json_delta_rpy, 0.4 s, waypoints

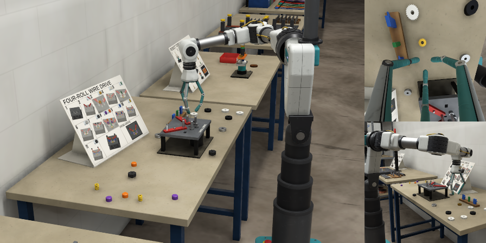R 462 -424 81, -3 2 -100, -69 72 3, 37, tips 0 -25 200, 22 12 199, -21 13 200. Base. Camera 264 1995 927, 9 -93 -35, -100 -10 -1

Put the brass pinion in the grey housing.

{"arm": {"position": {"x": -6.3, "y": -52.8, "z": -49.1}, "rotation": {"roll": -1.3, "pitch": -1.2, "yaw": 1.8}, "thumb": {"thumb_x": 0.0, "thumb_y": 0.1, "thumb_z": 0.0}, "index": {"index_x": -0.1, "index_y": -0.1, "index_z": 0.1}, "middle": {"middle_x": 0.2, "middle_y": 0.0, "middle_z": 0.1}}, "base": {"forward": 0.0, "left": 0.1, "turn_left": 0.0}}
